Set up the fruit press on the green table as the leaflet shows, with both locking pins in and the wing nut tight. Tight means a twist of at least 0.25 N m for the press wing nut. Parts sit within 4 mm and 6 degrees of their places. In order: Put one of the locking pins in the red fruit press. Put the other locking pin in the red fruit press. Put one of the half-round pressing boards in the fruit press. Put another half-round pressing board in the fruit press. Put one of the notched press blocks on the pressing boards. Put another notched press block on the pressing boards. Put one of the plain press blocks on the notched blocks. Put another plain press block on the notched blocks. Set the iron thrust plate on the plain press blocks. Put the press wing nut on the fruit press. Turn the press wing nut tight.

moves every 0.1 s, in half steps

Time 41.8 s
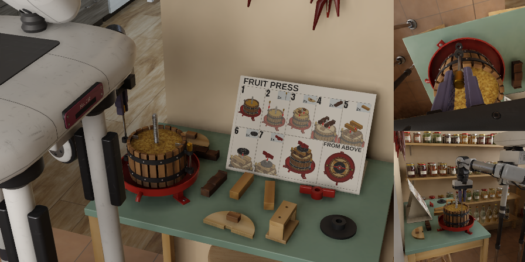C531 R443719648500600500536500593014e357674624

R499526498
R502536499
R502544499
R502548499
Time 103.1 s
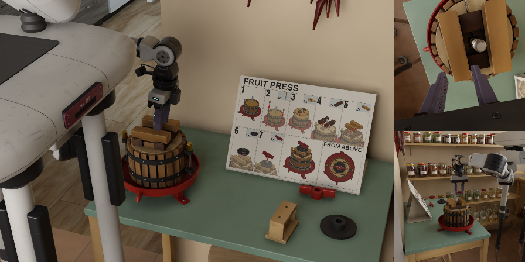C531 R474717627487599505536500593036e394659645

R613498463499506498500
R628518457497512495500
R628530457497518490500
R626538458495522487500
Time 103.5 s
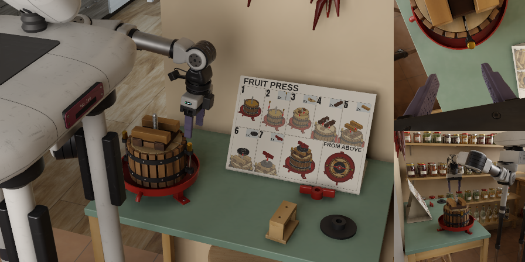C531 R496718619489599505542501591064e421658650

R626544458494524485500
R625548460492524486500
R625552460492526486500
R623554460492526486500
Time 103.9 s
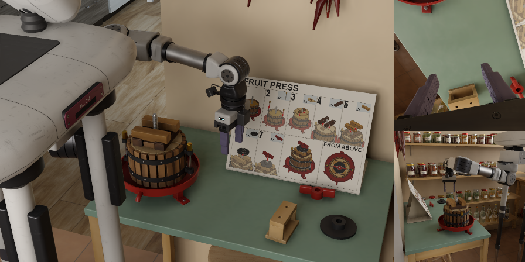C531 R526729610499600500559501581064e445666650

R622554458492526486500
R622554458490526487500
R621556456490528487500
R621556456490528487500
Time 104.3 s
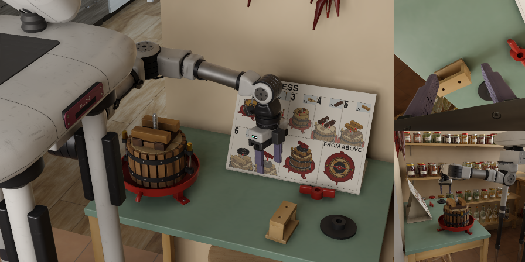C531 R548738602506600493571501570064e466677644

R620554454488526488500
R620552454488526488500
R620554454489526490500
R613556456489524490500
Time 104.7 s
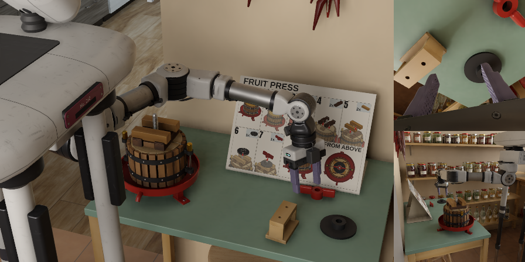C531 R577750590511598482585501553064e485689631

R603556458489522493500
R578552467491518493500
R550546479494512494500
R524530493
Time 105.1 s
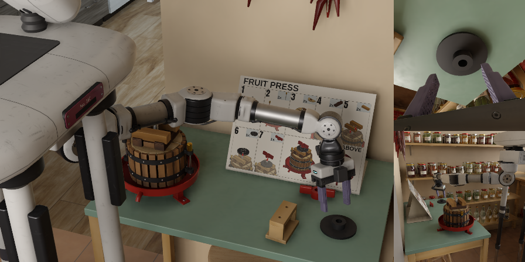C531 R594760583511596473591501541064e498697615

hold
hold
hold
R502524496
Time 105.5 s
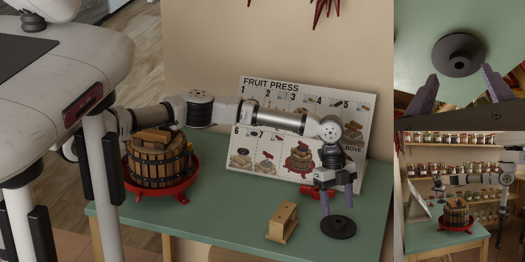C531 R595762583512596473591500541064e499698615

R506548490
R506554490500502500500
R504544495
R501524497
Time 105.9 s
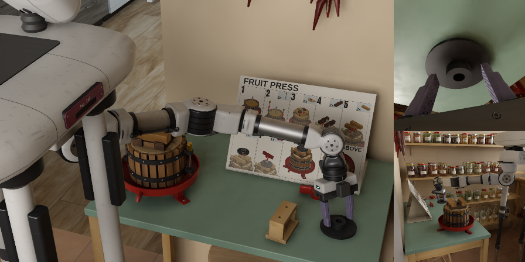C531 R596771581512596473592500540064e500703611

hold
hold
R500500500500500500460
R500500500500500500460
R500500500500500500460
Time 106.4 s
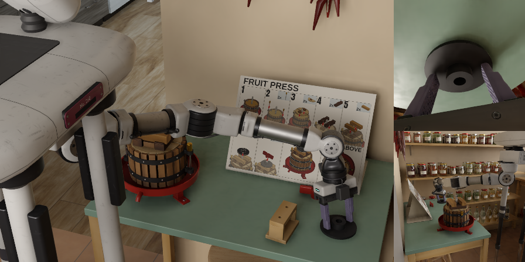C531 R596773581512596473592500540064e500704611

hold
R500500500500500500460
R500500500500500500460
hold
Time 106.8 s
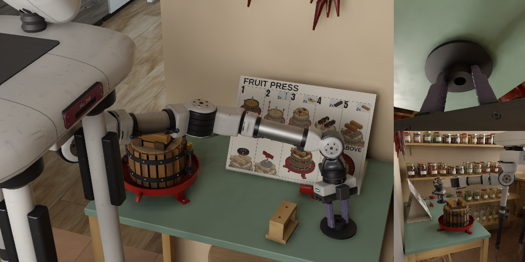C531 R596773581512596473591500540035e500704611

hold
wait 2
R500466500
R497432502
R478402513
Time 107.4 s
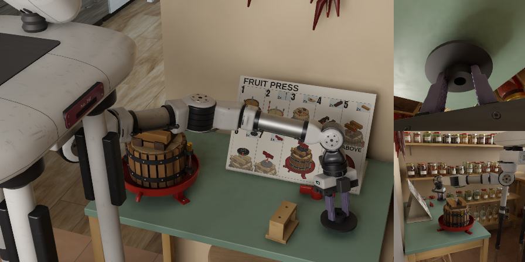C531 R595764581512596473592500540035e500701613

R451394527
R422400542
R407414546498498501500
R397424550498496501500
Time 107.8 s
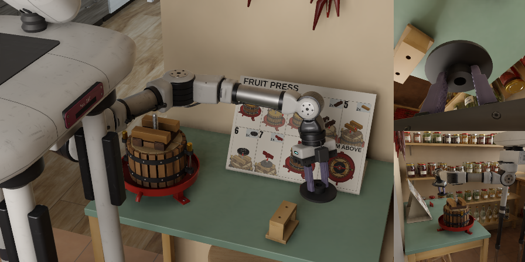C531 R578745590512596474591500541035e486690630

R393430552498494501500
R391432551498494501500
R391434551498494501500e391476563
R391434551500494500500
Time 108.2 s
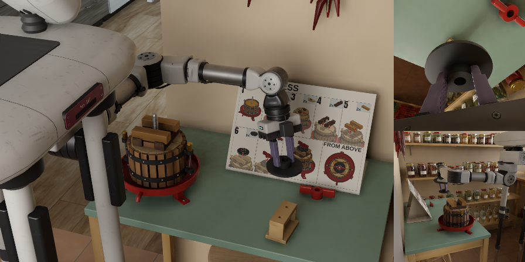C531 R555732600514596474589499545035e465684645

R390436549500494500500
R390434549498492501500
R388436550498492501500
R388438550498492501500
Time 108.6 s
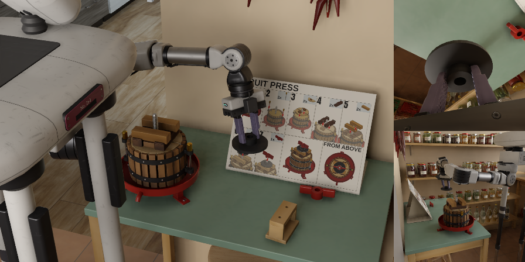C531 R535721610515596475587499549035e441678653

R386442551500492500500
R385442550500492500500
R385444550497492499500
R384448551498492501500
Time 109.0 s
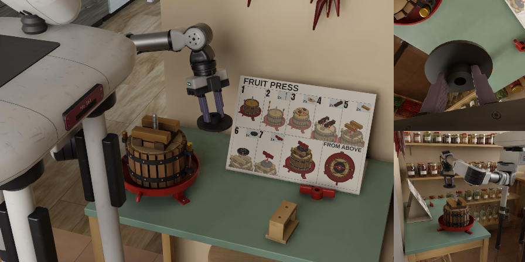C531 R508709621517596476584499555035e415675654

R382454552500490500500
R380460553500490500500
R380470553498490501500
R384486551498492501500
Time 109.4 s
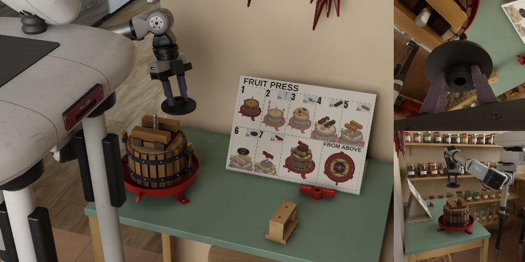C531 R483702632518596477579500561035e390676648

R392502546499494498500
R418522535499496498500
R449534523
R478524511
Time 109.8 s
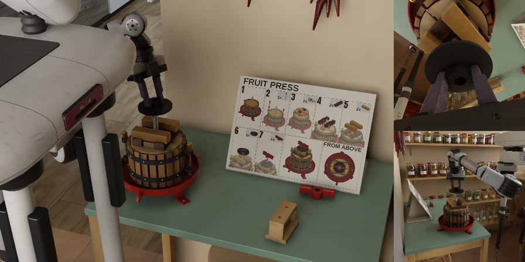C531 R468707639519596477578500563035e373684640

R493506504
hold
hold
R499508498
R497520499
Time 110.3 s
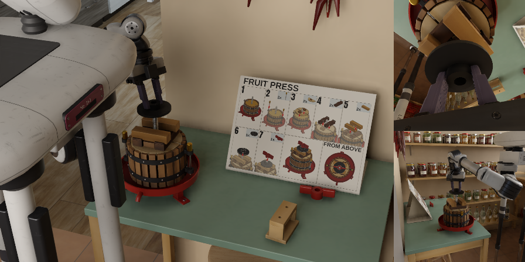C531 R468709639519596477578500563035e373685639

R497526499
R499522498
R499514498
hold
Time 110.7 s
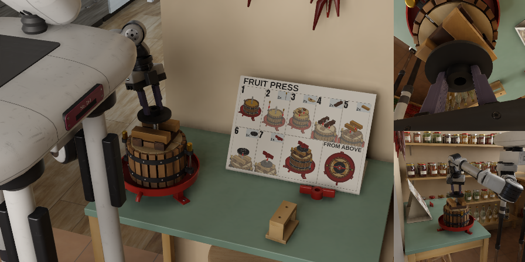C531 R467713639519595477578499563035e372688639

hold
R499514498499500503500
R499528498
R497532499
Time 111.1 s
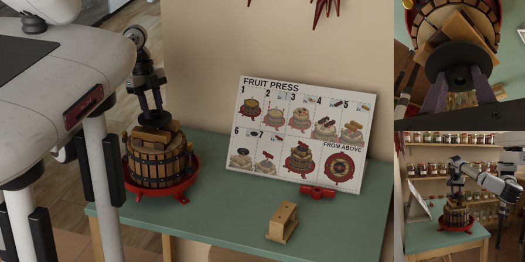C531 R468718639518596477578500563035e371690639

R497524499
R499518498
R499512498
hold
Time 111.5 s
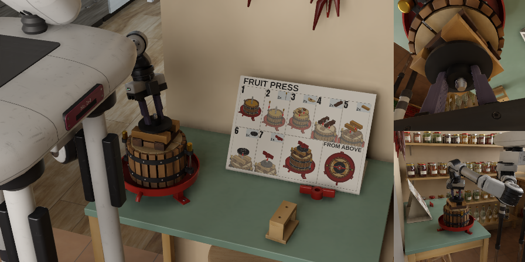C531 R468721639518596477578500563035e371693638

R497500499
hold
hold
R500496500
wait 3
R500500500500500500513
hold
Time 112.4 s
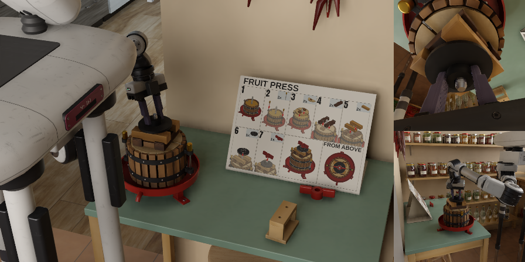C531 R467722639518596477578500563035e371693639

hold
hold
hold
hold
hold
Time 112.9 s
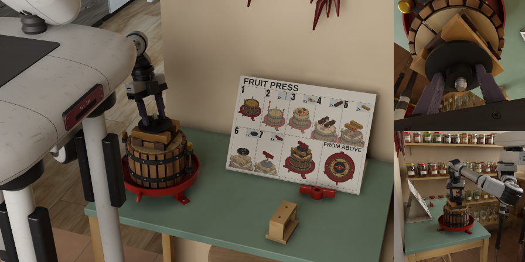C531 R468721639518596477578500563048e371693639

hold
R497474502
R495448503
R509434499500498500500
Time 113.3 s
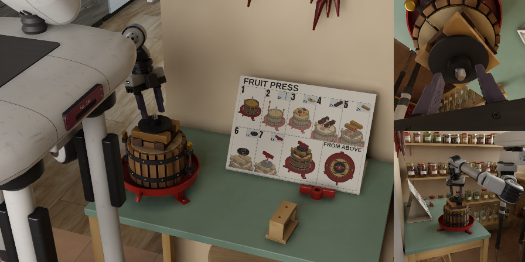C531 R467714639518596477578500563048e371690639

R532438495501496502514
R573460487504488502500
R610490477508482505500
R625518475509480507500
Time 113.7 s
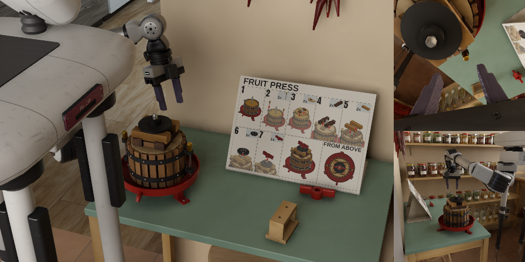C531 R481708636518597481573500569052e384679646

R626536476510478506500
R623548480509478504500
R621556481509478504500
R620562482509478507500
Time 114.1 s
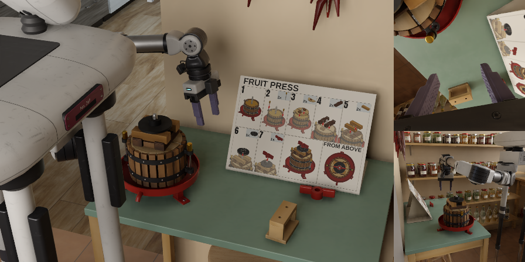C531 R507717632516598490561498579062e409672653

R618564483509480507500
R616566484508480505500
R615570483508480505500
R615570483509482507500
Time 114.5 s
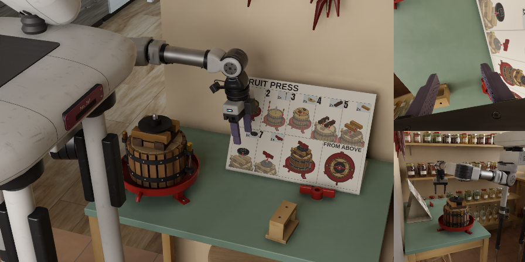C531 R535732628511599498548496588062e437673653

R615570483509484507500
R614568481508484505500
R613568479506484506500
R615566478506484506500
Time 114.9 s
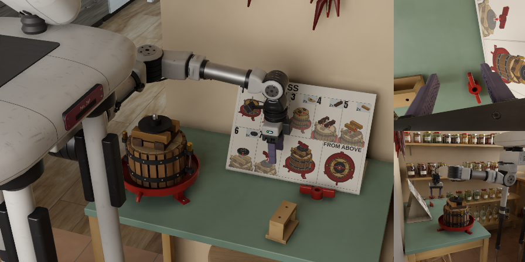C531 R559745623505600503537495593062e465678645

R615566478506486506500
R610564477505488504500
R601560477504492502500
R579554483504496500500
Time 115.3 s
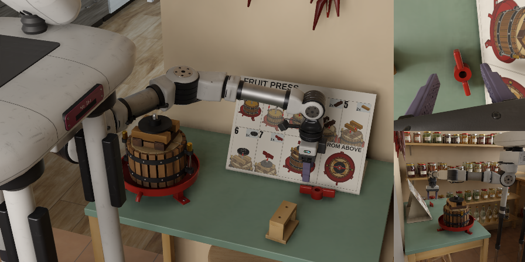C531 R579756619502600505531494595062e489687628

R553546487
R527528495
hold
hold
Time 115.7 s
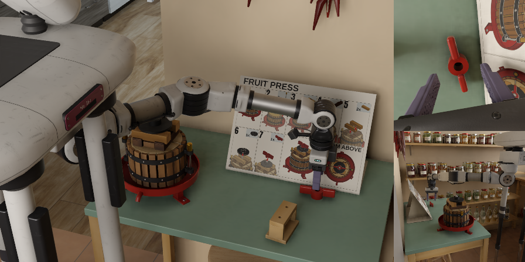C531 R587762617502600507530493595062e496692620

R498502501500500500500
hold
R500506500
R502528499500498500500
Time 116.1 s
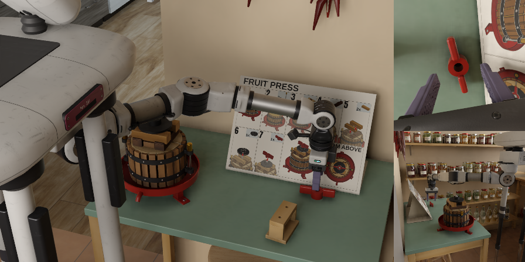C531 R587763617502600506530493595062e496692620

R502554499500496500500
R503560501
R499548503
R499526503
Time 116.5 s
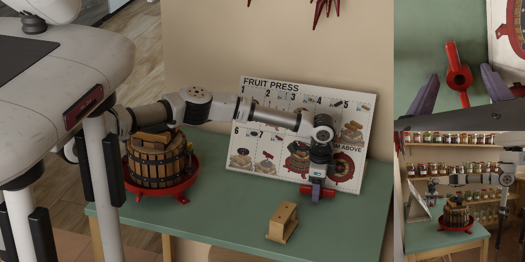C531 R587773617502600506528493596062e497698618

hold
hold
hold
R502496499500500500488
R503496498501500502460
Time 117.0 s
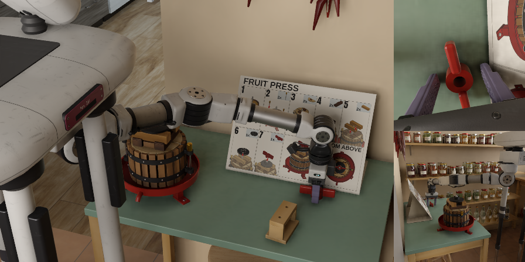C531 R587774618502600507528493596062e497698617

R502496499500500500460
R500500500500500500460
R499500503500498500460
R502500499500500500462
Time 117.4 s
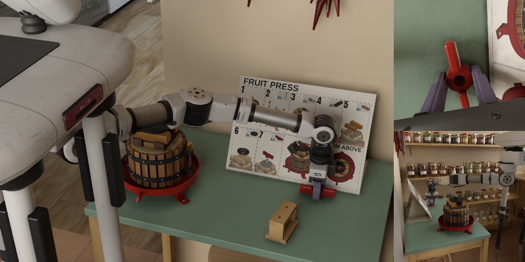C531 R587773617502600507528493596036e497698617

hold
hold
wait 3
R500470500
R497436502500498500500
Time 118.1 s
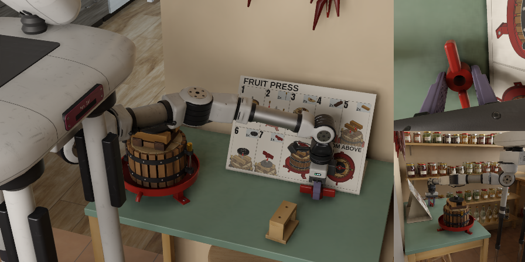C531 R587772617502600507528493596036e497697617

R474408506500492500500
R443400510498484501500
R420404515497478499500
R407410516497476499500
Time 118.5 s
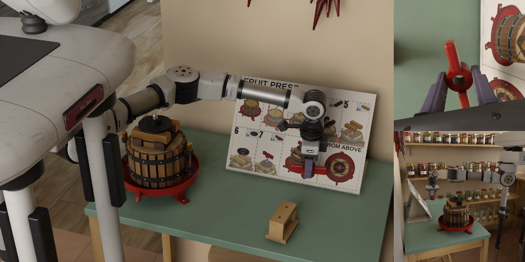C531 R577753619502600506518493598036e487685630

R400414515497474502500
R397418515497472502500
R396420513497472502500
R393424512497470502500
